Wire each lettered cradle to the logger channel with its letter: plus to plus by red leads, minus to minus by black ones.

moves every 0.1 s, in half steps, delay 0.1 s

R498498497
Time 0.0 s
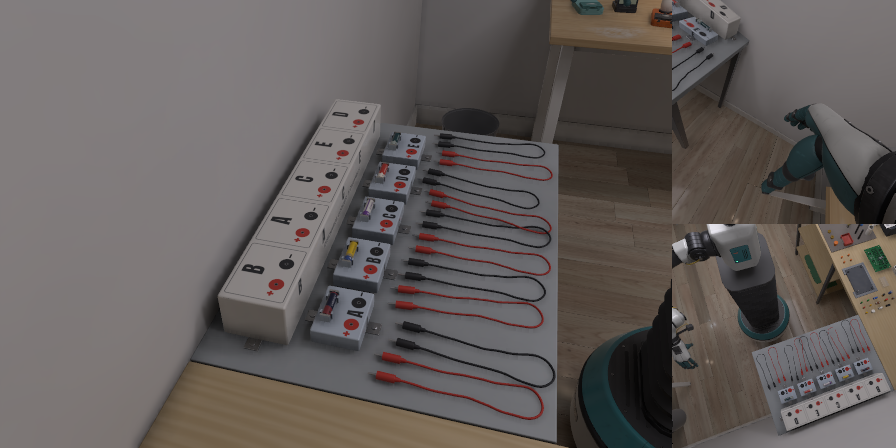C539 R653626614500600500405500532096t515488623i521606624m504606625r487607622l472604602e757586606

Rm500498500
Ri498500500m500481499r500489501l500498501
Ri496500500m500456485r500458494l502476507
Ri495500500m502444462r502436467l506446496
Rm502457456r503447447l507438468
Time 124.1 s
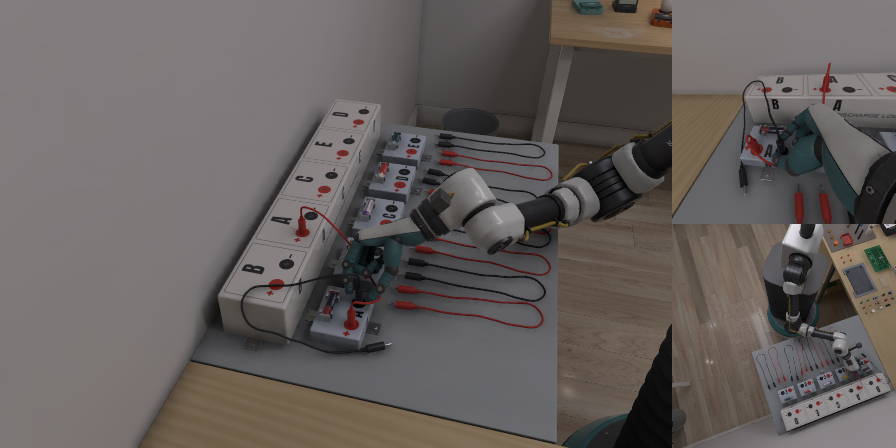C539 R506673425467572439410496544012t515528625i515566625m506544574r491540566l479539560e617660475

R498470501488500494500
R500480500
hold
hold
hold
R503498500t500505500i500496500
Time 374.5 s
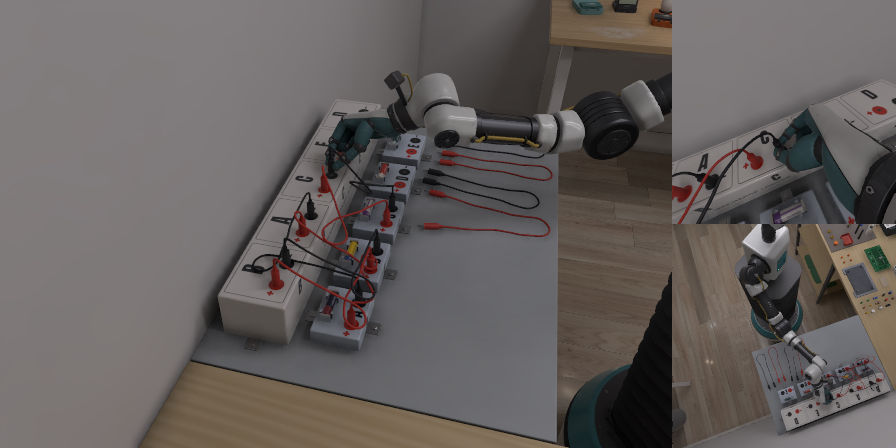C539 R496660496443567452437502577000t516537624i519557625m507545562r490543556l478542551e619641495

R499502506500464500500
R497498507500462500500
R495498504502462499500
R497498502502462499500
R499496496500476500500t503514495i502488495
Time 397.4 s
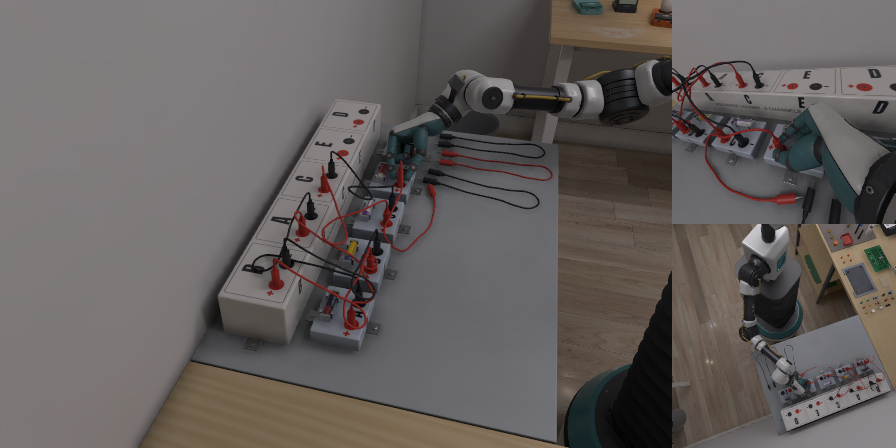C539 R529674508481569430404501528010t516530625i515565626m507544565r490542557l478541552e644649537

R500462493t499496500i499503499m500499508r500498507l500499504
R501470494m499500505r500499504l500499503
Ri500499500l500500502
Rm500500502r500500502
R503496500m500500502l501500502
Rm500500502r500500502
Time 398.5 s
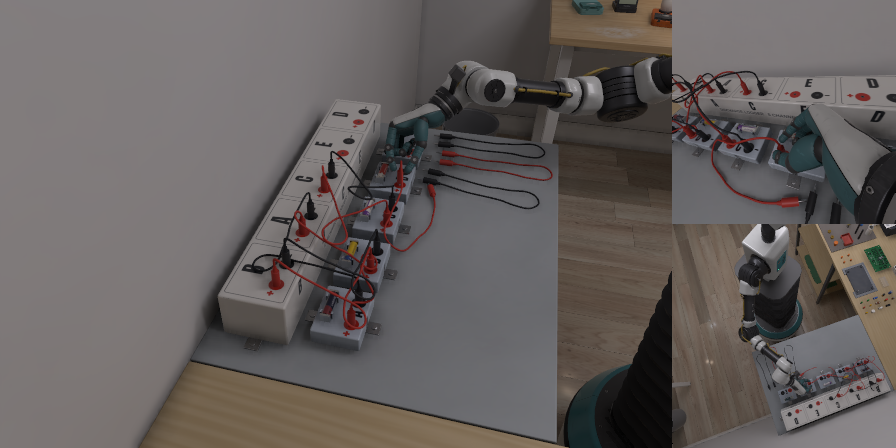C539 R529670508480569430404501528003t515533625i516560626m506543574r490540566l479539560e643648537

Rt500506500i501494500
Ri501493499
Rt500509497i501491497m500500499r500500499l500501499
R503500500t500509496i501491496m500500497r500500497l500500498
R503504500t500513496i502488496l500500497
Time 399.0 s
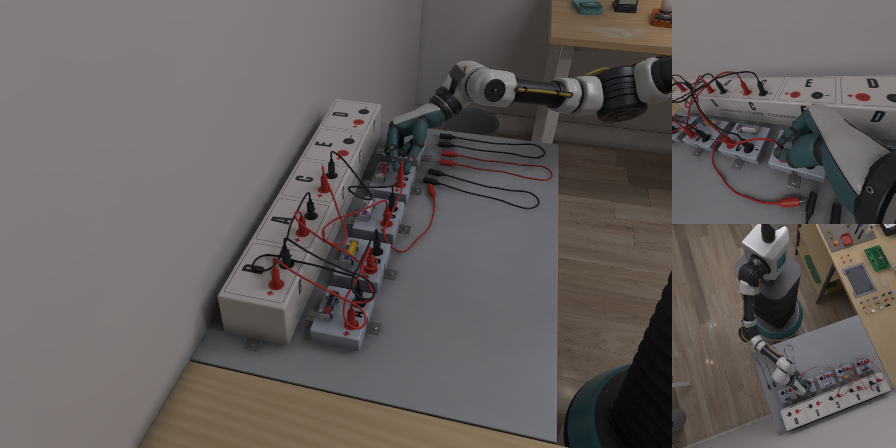C539 R529670508480569430404501528000t515537625i516555626m506544574r490540566l479539559e643648537

R503510500500496500500t500514496i502487496m500500497r500500497l501500497
R503516500502488499500t500515496i502486496m500500497r500500497
R501522502502482499500t501516495i503485495m500500497r500500497l501501498
R501526502502476499500t500517494i503484494m500500497l500501498
R503526500500488497500t499512496i502489496r500501498
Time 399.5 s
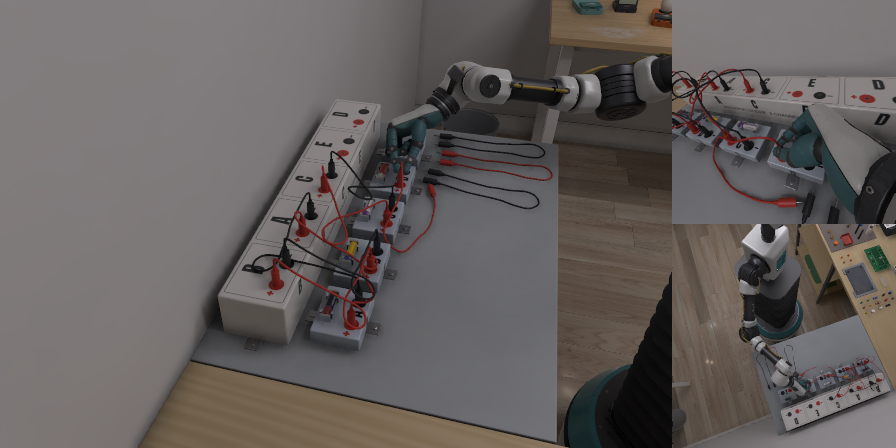C539 R529671508486568429402499519000t518538625i517554626m507544569r490540561l479540555e640645537

R506522498500516497500t498511496i500490496r500502499
R509518496502528496500m500500501r500501501l500500501
Rm500500502
R504518499500506497500i501490497l500500502
hold
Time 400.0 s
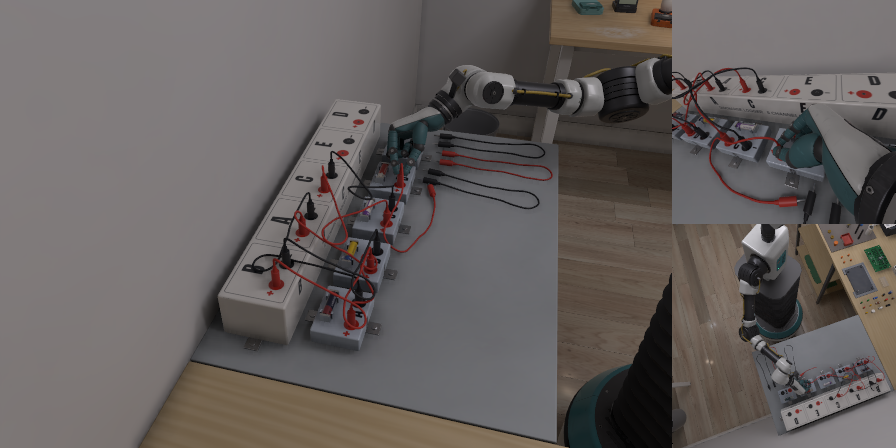C539 R529672508480568430404500527000t517538625i516555626m507544569r491541561l479540555e643648537

R504518499
R504516499t499511497m500500501r499500501
R503506498t498506498i500495498m500500502r500500502l500499501
R503496500t498496499i499505499m500500503r500500502l500499502
R504492509t499490499i499511499m500500504r500499503l500499503
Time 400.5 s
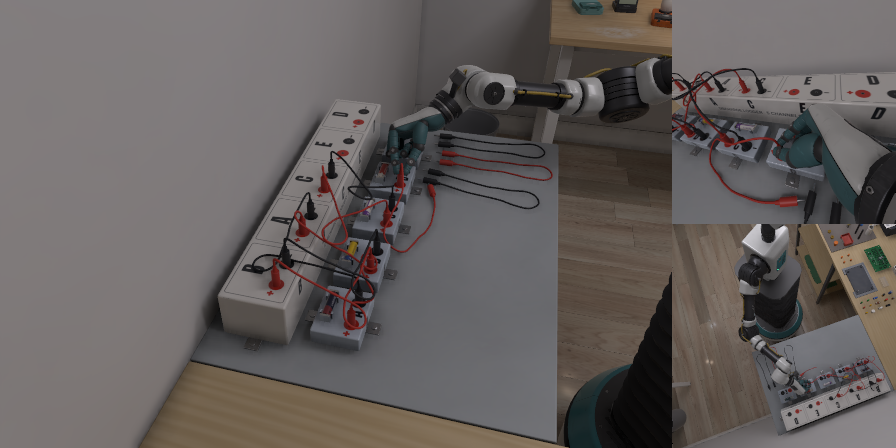C539 R529672508480568430404500528000t516537625i516556626m507544571r490541563l478539557e643648537

R507490520t499489499i499512499r500500502l500500502
R512482531r500500502
R518474542i499504500
R519458550t500499500
R517450547
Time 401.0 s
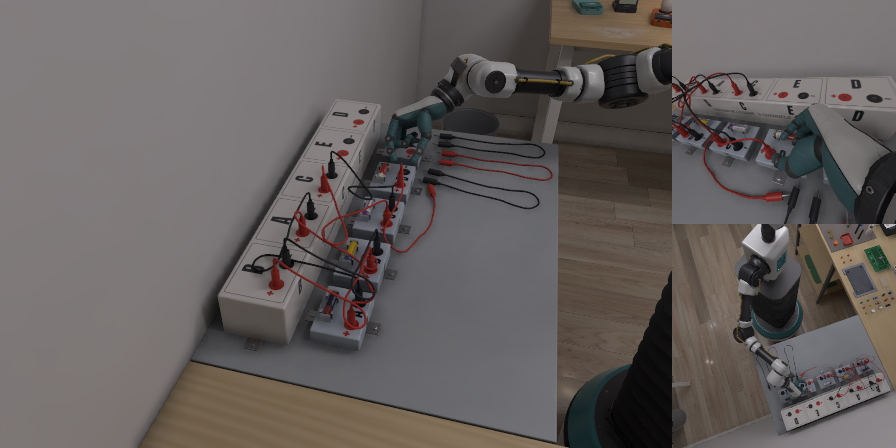C539 R532666519480569430404501528014t515526624i515567625m507544574r490541566l478539559e646641547

R511462529i500499500
hold
hold
hold
R502496499
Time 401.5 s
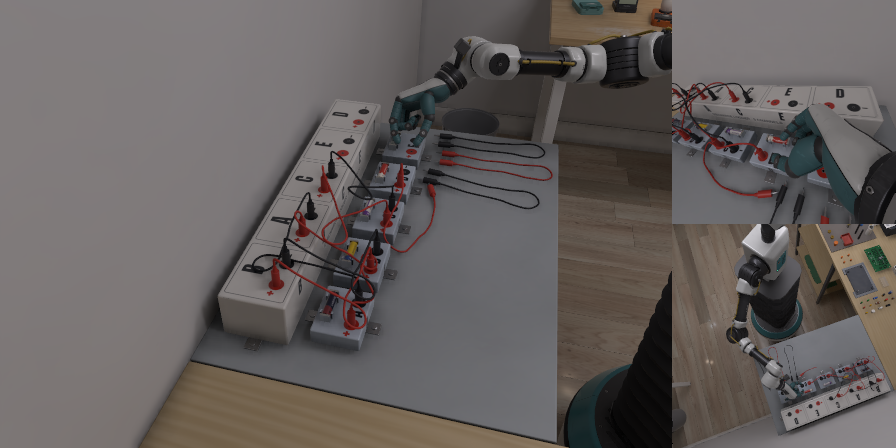C539 R533663521480569430404501528013t515527624i515566625m507544574r490541566l478539559e647637551

R503496498507498500500
R507496493518496502500
R511496485532492504500
R515496477546490506500
R516496474555488507500
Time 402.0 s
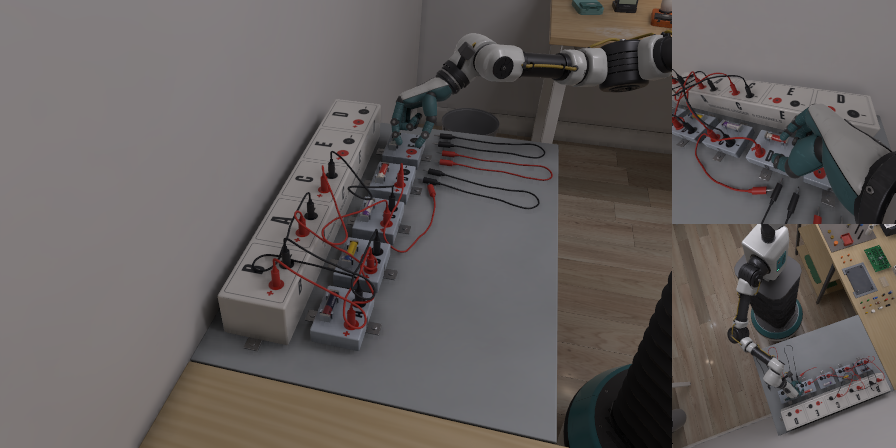C539 R535663519482584449403492521013t515527624i515566625m507544574r490541566l478539559e647640549

R517496473558488505500
R517498473560488501500
R517498473560488501500
R517500473562490500500
R517502473560492498500
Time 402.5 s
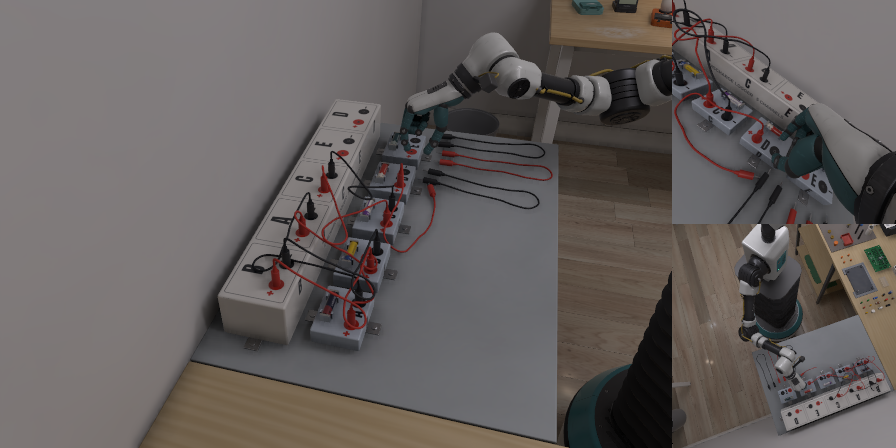C539 R539664515483599497401484504013t515527624i515566625m507544574r490541566l478539559e644652532

R518504470559492497500
R518508470560494494500
R517512473560496491500
R517516473562498490500
R517524473559500490500
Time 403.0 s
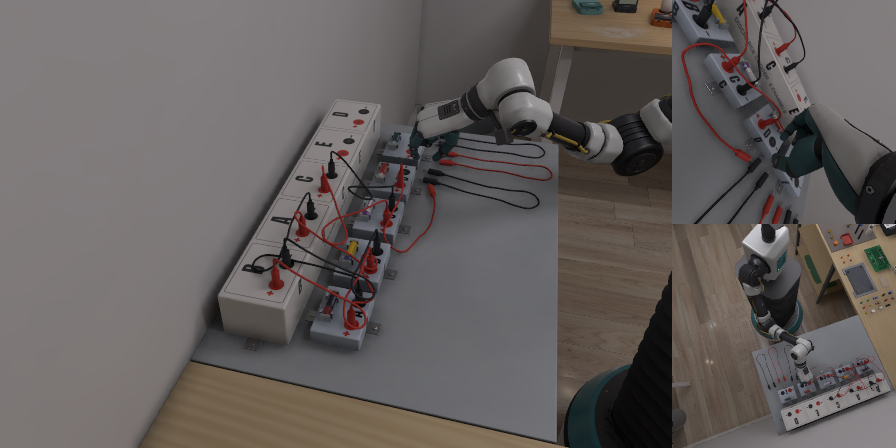C539 R543668509489588547401492493013t515527624i515566625m507544574r490541566l478539559e641661503

R517534473558500488500
R516540478547502491500
R511538487531502495500
R506532495516500498500
R503520498
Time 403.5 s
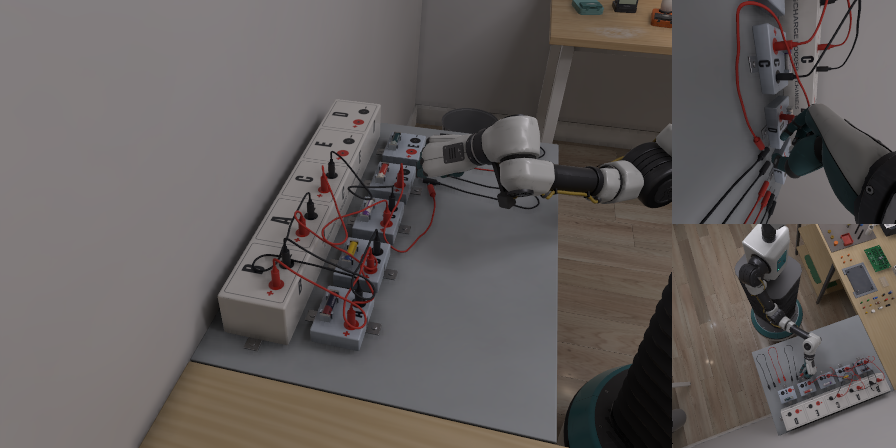C539 R546677507495570571400500492013t515527624i515566625m507544574r490541566l478539559e646664488

R502510499500500500500
hold
hold
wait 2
R504508502500502500500
R505520504500504500500
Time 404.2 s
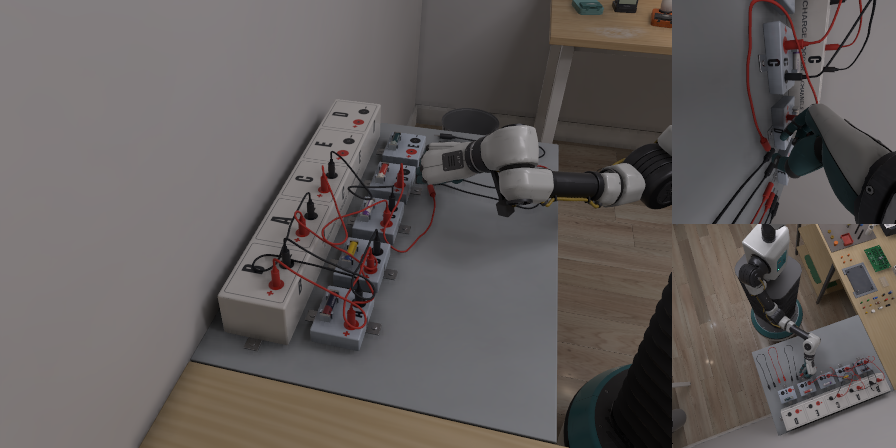C539 R546678507495571571400500493013t515527624i515566625m507544574r490541566l478539559e646665488

R505524504500504500500
R504520502498504501500
R503516500
R503514500
R502508499
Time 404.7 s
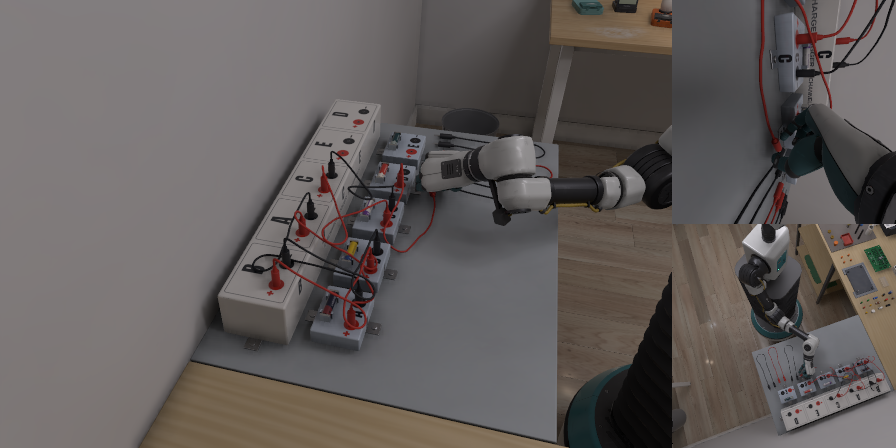C539 R546684507497571570400500495013t515527624i515565625m507544574r490541566l478539559e647665489

hold
Ri500502501
hold
Rt501501501i500503501
Rt501504500i501496500
R503502500t501505500
Rt501506500
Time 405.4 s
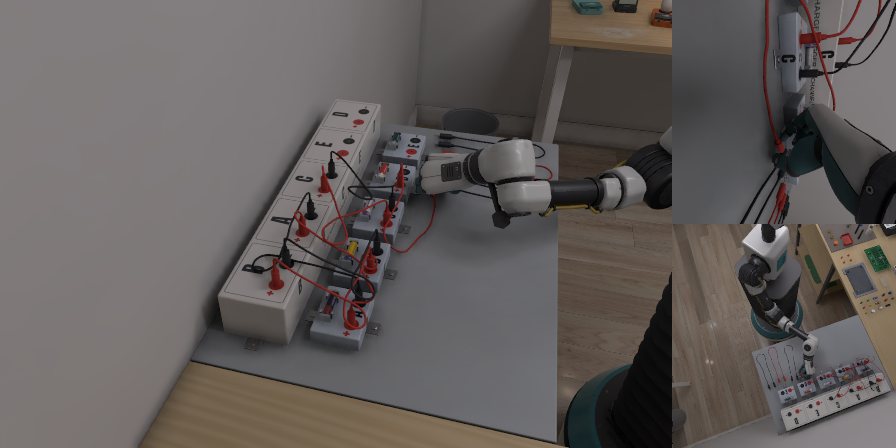C539 R546684507496571570400499495008t515530624i515563626m507544574r490541566l478539559e647665489

R503504500i500495500
Rt500504500i500495500
Rt501505500i501494500
Rt501505500i501493500
Rt500505500i501492499
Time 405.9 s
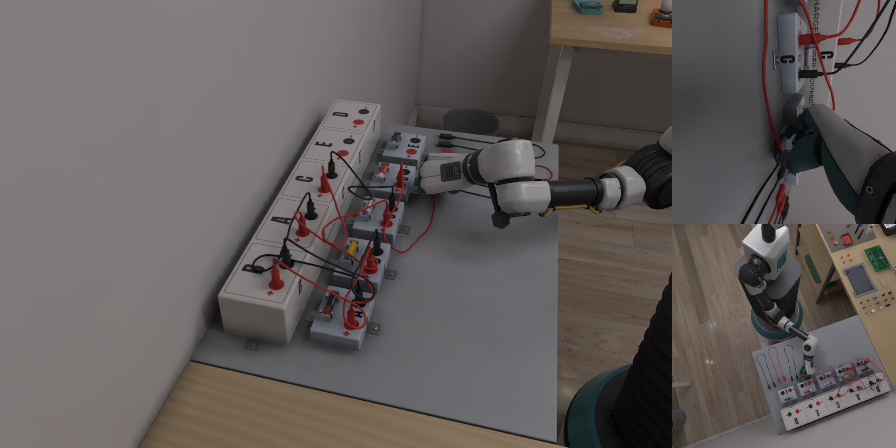C539 R545684507496571571400499495002t515535625i515560627m507544574r490541566l478539559e647665489

Rt500503499i501493498
Rt501510496i502488495m500500498r500500498l501500499
Rt502516494i503481493m500500497r500500497l501500497
Rt502517494i503480492
Ri504480492m500500497r500500497
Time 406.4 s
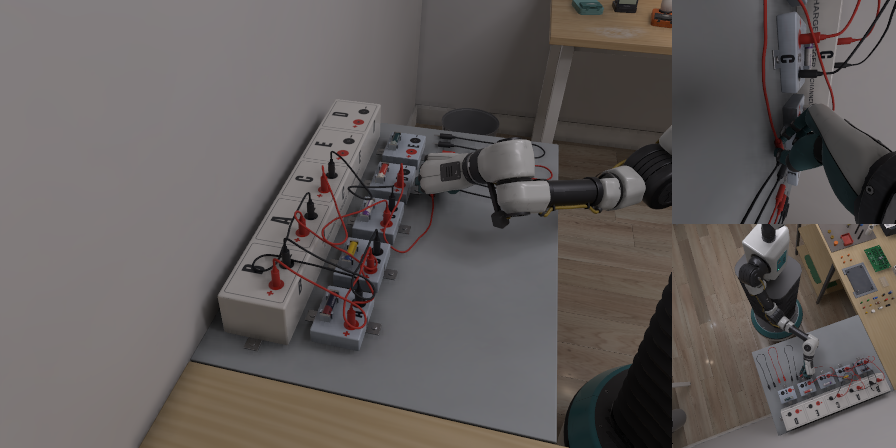C539 R545684507496571571400499495000t515537624i515559626m507544572r490541563l479539557e647665489

Rm500500497r500500497l501501498
Rm500500497l501501498
Rm500500497r500500497l500501498
hold
Rt503516494m500500497r500501497l500500498
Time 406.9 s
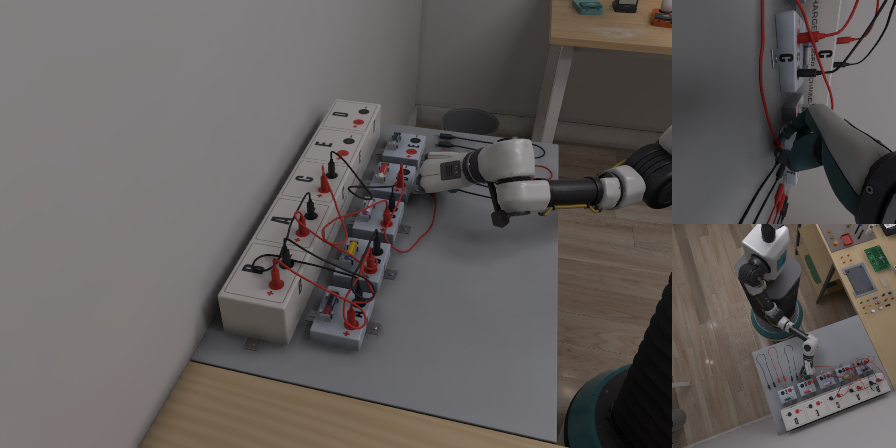C539 R545684508496571571400499495000t514537624i518558626m507544567r491541559l479540554e647665489

hold
R505506496m500500497r499501498l500501498
R505498496
R506488498
R502466503496500501500t504517494m500501498r500501499l500501499
R497440510490500503500t504514495i500484494
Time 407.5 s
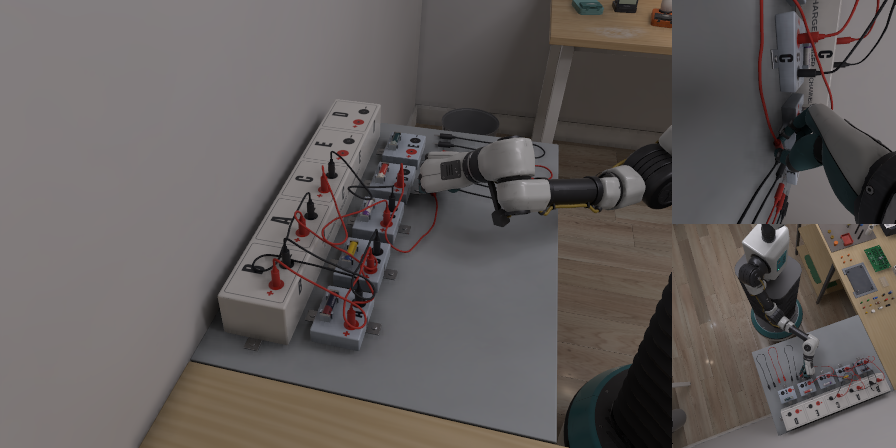C539 R546682508496571570400499495000t514536624i519558626m507544564r490542557l478542552e647665489

R488418521480500507500t504509497i499489496
R482406533470500509500t504507498i499491497
R475400545459502512500t503508498m500500501r500501500
R472400550452504515500
R468414558446506517500t500510497
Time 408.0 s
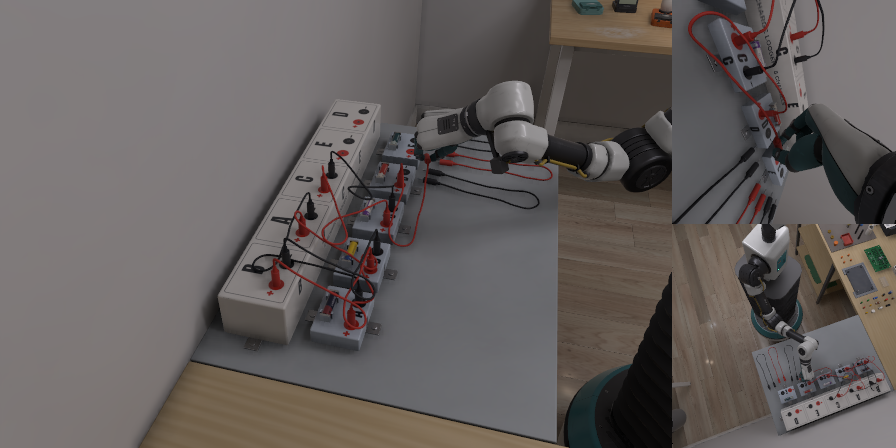C539 R540660516489588546401489498001t518535625i516558626m507545563r490543556l478542551e637658505

R466434559443506516500t500509497
R466456562440510516500t499510497
R466472562439512514500t500512496i502489496
R464488563439514514500t500513496i502487496
R464494563439514514500t500515495i502485495m500500499
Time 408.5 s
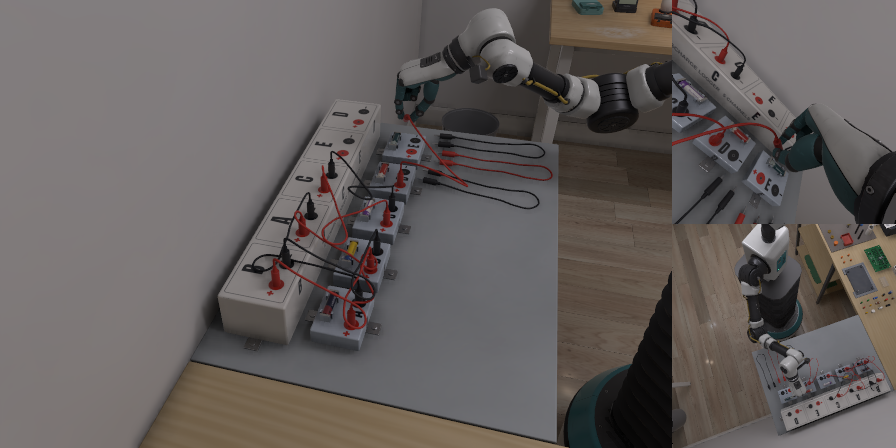C539 R531650529480598503403480514001t517535624i516558626m507545563r490543556l478542551e636643536

R464500563439516512500t501516494i503484494
R465504565440520509500t501518494i503482493
R464510563439522507500
R464514560440520506500
R463516554444520504500
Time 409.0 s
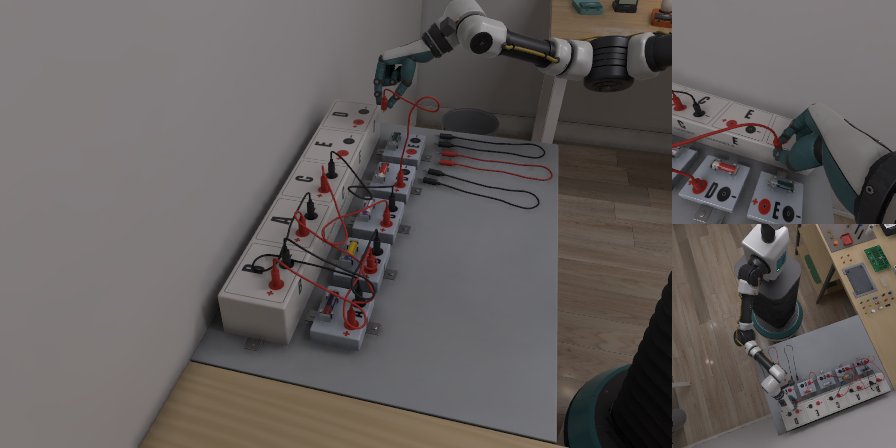C539 R520651544469585457409487539000t517536624i516557626m507545562r490543556l478542551e636633546

R464518543452518502500
R469516515468514501500
R473512490483508500500
R483504480
R493500483t500513496i502487496
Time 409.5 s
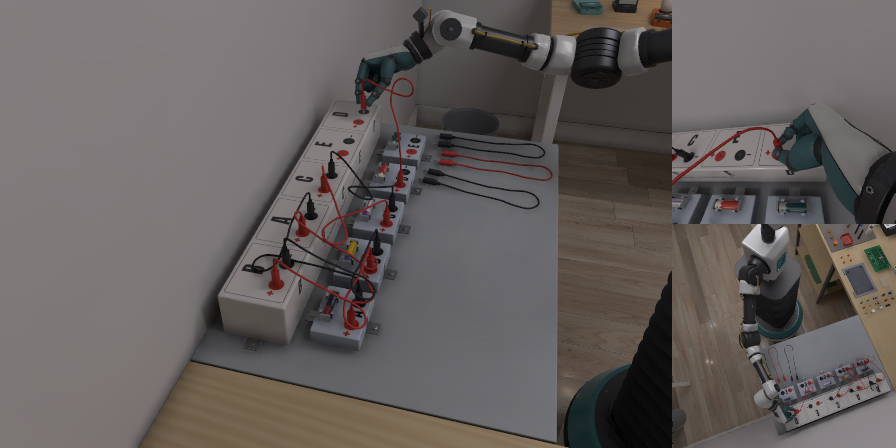C539 R511655549462567436414500552000t517536625i516557626m507545562r490543556l478542551e627629539

Rt499508497i501492497
R502496496
Ri502491497m500500501
hold
hold
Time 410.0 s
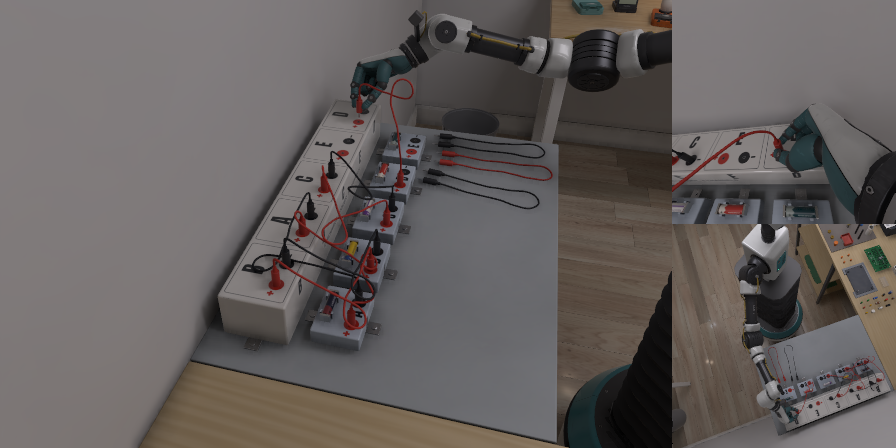C539 R510656548462567437414500552001t515535624i516558626m507545563r490543556l478542551e627629538

hold
hold
R506494498
hold
hold
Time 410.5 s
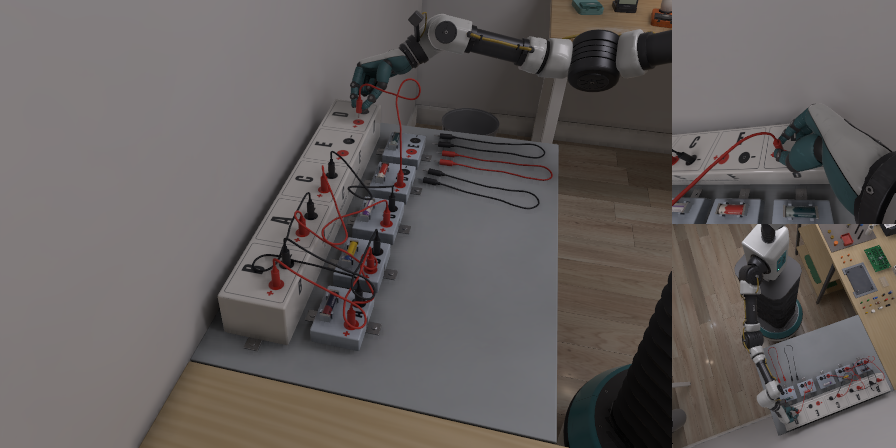C539 R510656548462567437414500552001t515535624i516558626m507545563r490543556l478542551e627630538

hold
hold
hold
R502502499501500494500
R499510498501500492500t502509497
R499510496
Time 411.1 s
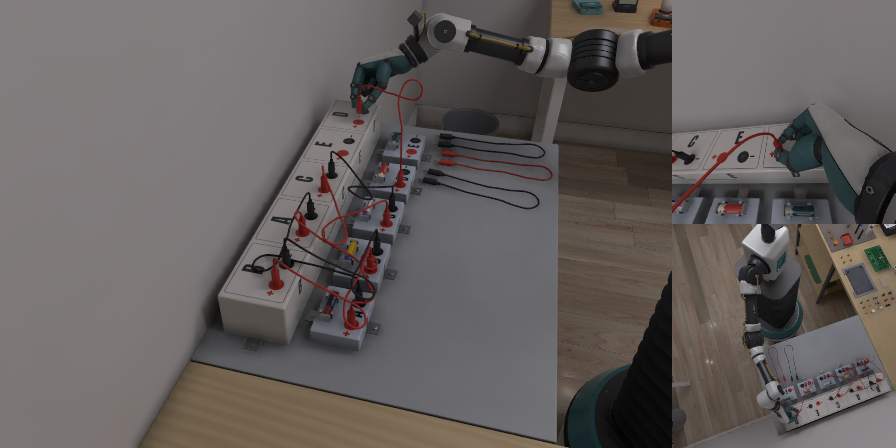C539 R510657548464569437415502552001t515535624i516558626m507545563r490543556l478542551e625628536

R502506496500500497500
R506502498
R506502498
hold
hold
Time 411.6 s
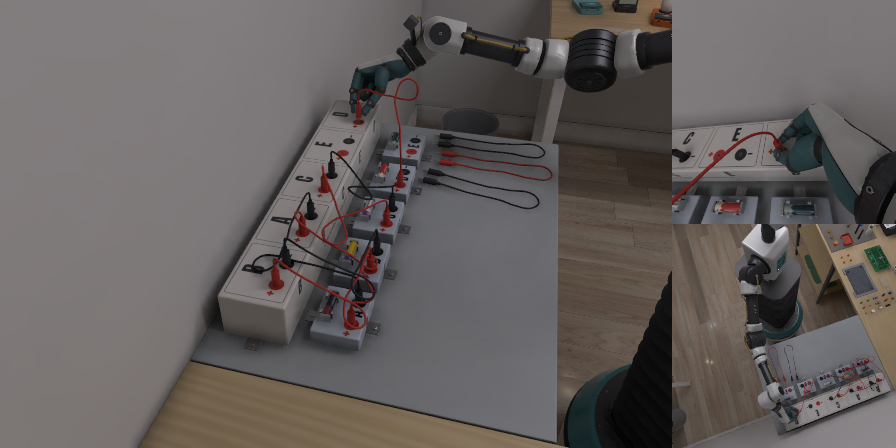C539 R510659548465569437415503552001t515536624i517558626m507545563r490543556l478542551e624628535

hold
hold
hold
hold
hold
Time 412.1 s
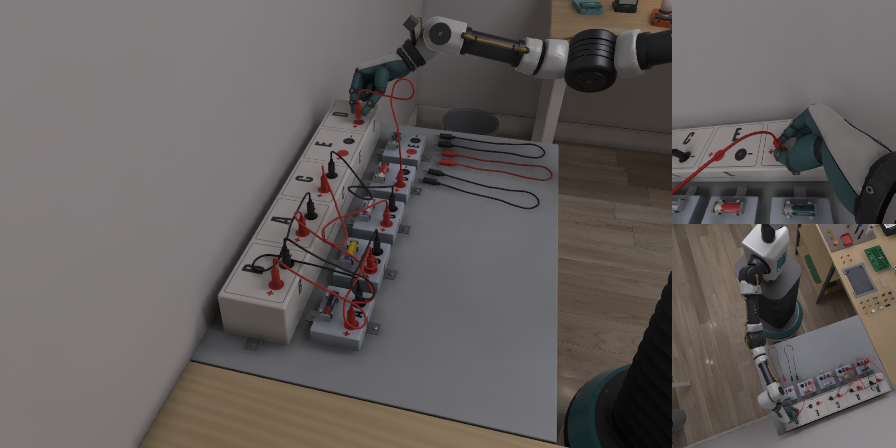C539 R510659548465569437415503552001t515536624i517558626m507545563r490543556l478542551e624628535

hold
hold
R506496498500502500500
R508500497501516502500t502511497i501488496
R509502496501530504500
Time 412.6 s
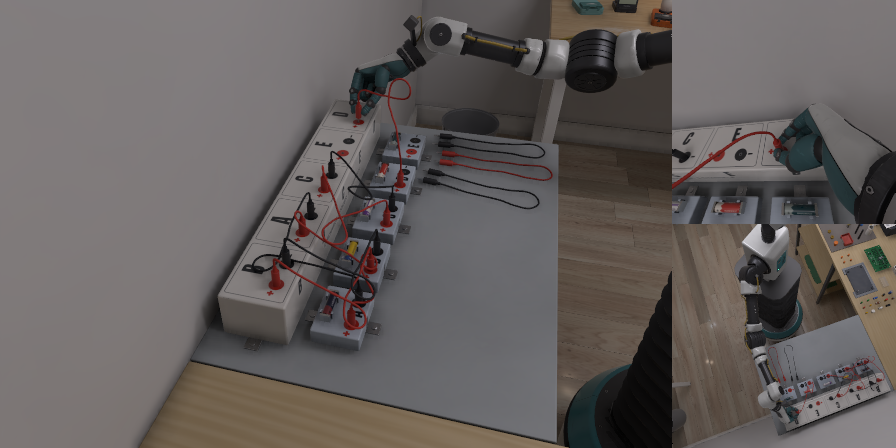C539 R510659548462570439417503555001t516536624i516558626m507545563r490543556l478542551e626630536

R511502492501538504500t502513496i501487495
R510502493500538503500t502515495i503484495
R509500491500540500500t501518494i503482494
R506500491500534500500t502520492i504480492m500500499
R503502493500508500500t502522491i504478490
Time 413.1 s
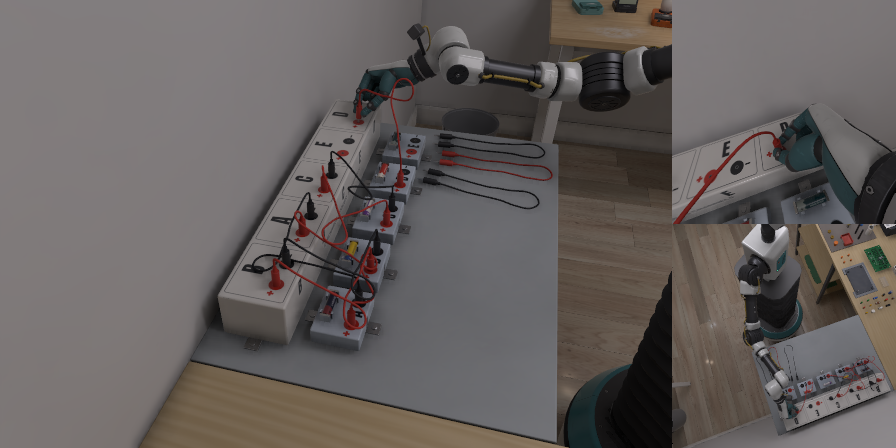C539 R511660547443569456440501580000t516537624i519557626m507545563r490543556l478542551e633641534

R499502498500480500500t502524490i503475488
R497500507499464498500
R498502504499460498500i505476489
R500502503499460498500
R498502501500462500500
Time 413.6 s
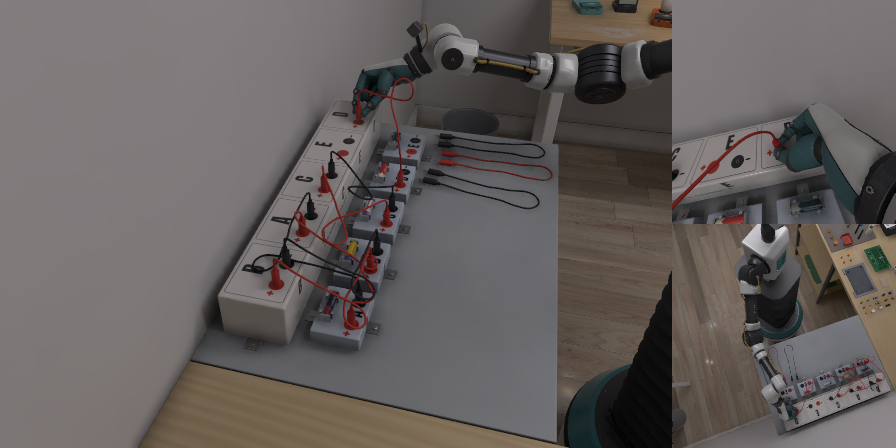C539 R510660548459569440419502558000t516537624i516557626m507545562r490543556l478542551e628634536

R500502497500476500500
hold
hold
hold
hold
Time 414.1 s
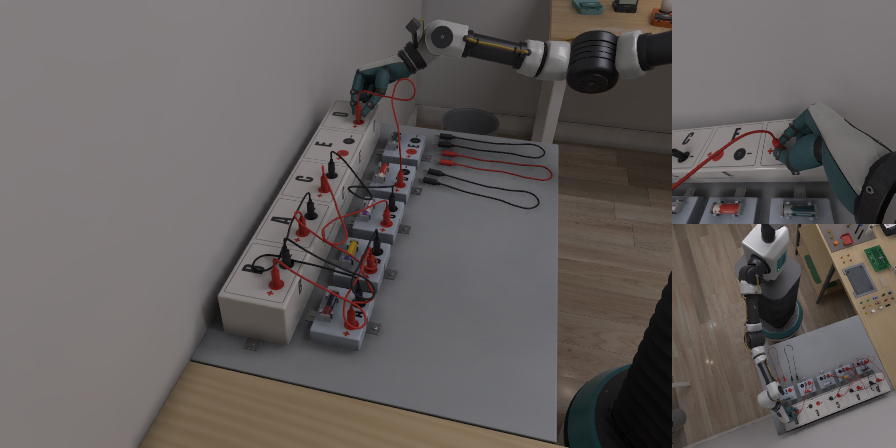C539 R510660548463569437415501552000t516537624i516557626m507545562r490543556l478542551e625629536

hold
hold
hold
R508502497500514500500t502525489i505475488
R509504496498530501500t502526489i505474488
R511504492498538501500
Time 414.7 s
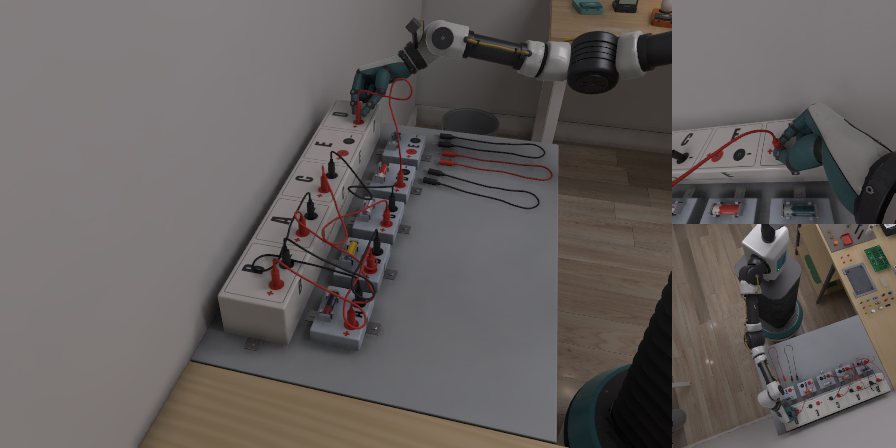C539 R510660548459568440418501557000t516537624i516557626m507545562r490543556l478542551e629634537

R510502490498540501500
R509502491500540500500
R506502491500534500500
R502502496500508500500
R500504500500480500500
